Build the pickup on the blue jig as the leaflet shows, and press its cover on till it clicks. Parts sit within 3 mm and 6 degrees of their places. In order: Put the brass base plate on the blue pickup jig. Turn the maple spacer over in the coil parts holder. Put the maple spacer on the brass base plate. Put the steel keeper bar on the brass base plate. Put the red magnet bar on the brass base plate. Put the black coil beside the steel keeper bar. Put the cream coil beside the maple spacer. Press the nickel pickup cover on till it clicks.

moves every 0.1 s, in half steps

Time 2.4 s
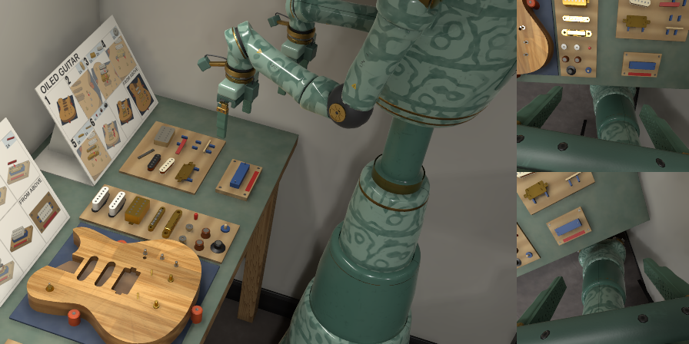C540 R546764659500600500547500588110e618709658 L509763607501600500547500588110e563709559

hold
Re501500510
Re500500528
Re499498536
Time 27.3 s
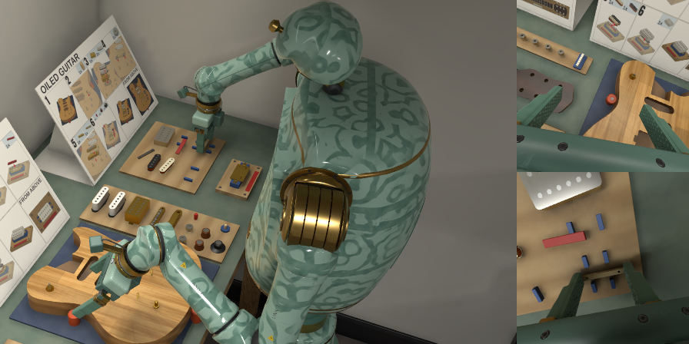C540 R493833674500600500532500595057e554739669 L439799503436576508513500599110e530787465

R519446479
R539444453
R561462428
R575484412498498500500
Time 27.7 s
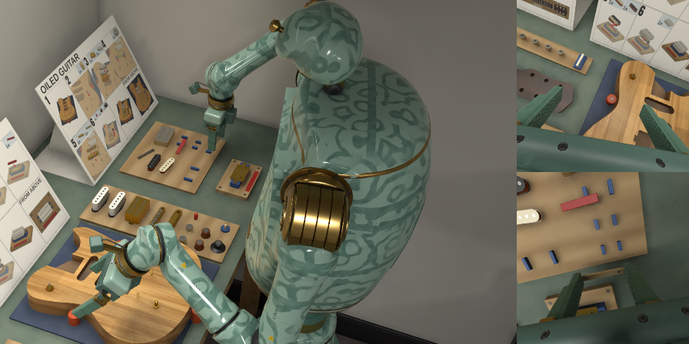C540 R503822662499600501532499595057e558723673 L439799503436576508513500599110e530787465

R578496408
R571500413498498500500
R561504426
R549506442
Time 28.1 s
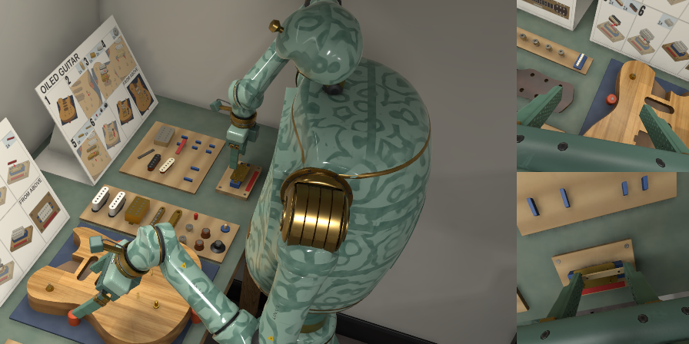C540 R517823645499600500531500595057e559716674 L439799503436576508513500599110e530787465

R532510462
R517514478
R507510491
hold
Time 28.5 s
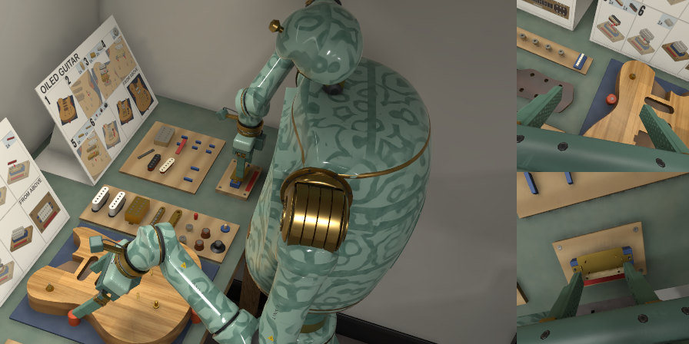C540 R521825641499600500531500595057e559718674 L439799503436576508513500599110e530787465

hold
R502500500
R502502500500498500500
R502504500
R500504500
R500504500
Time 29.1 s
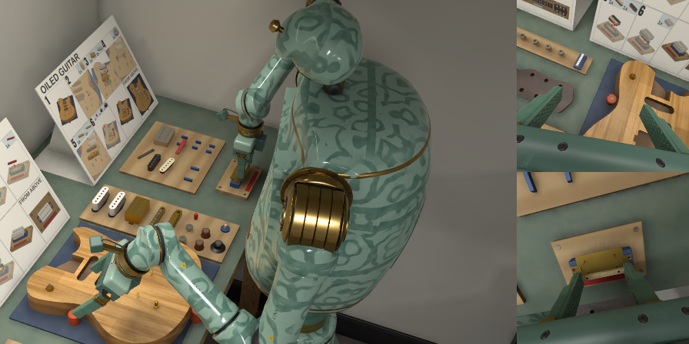C540 R521826641500600500530500595057e560719674 L439799503436576508513500599110e530787465

R500504498
hold
hold
R500500500
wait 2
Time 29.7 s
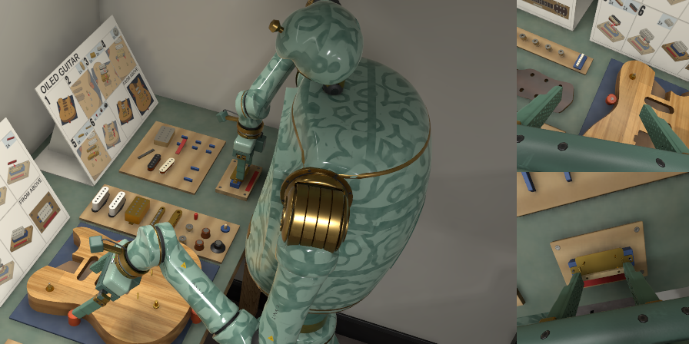C540 R521826641500600500530500595057e560719674 L439799503436576508513500599110e530787465

R500502500
R500506500
R500506500
R502504500
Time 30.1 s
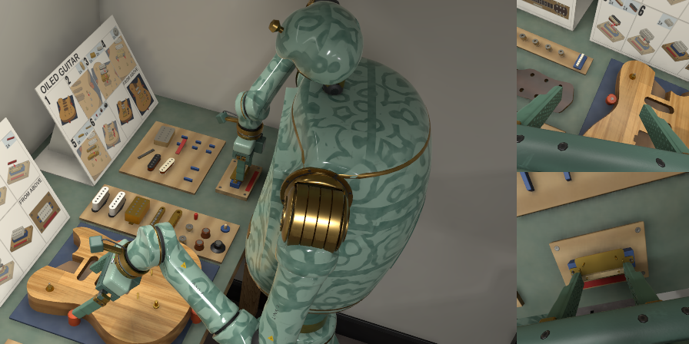C540 R521827641500600500530500595057e560721673 L439799503436576508513500599110e530787465

hold
R500502498500500500510
R500500500500500500504
hold
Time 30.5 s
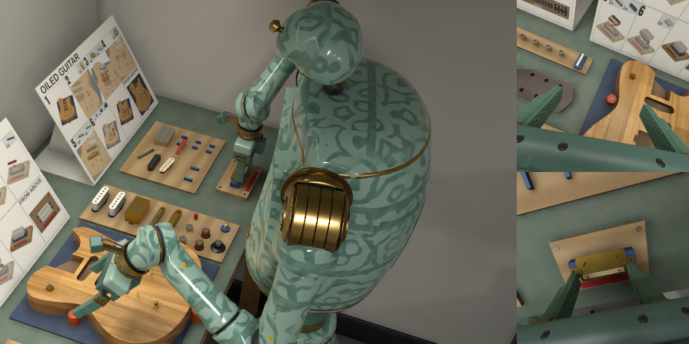C540 R521828641499600500530500595061e560721673 L439799503436576508513500599110e530787465

hold
hold
hold
R492484501500496500500
R477470507500490500500
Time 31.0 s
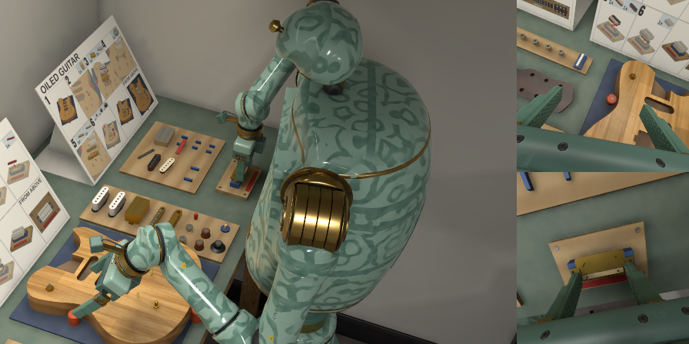C540 R520827641500600500529500596061e560720674 L439799503436576508513500599110e530787465

R441474518500474500500
R406488525500460500460
R386500532500448498500
R380506535500440498500
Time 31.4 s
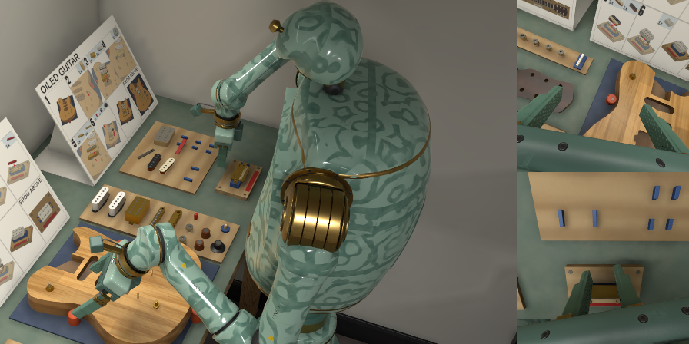C540 R502823647500600500502500600021e558729672 L439799503436576508513500599110e530787465

R382506534500436500500
R384506532502434502500
R382506534502434502500
R382508534502438500500
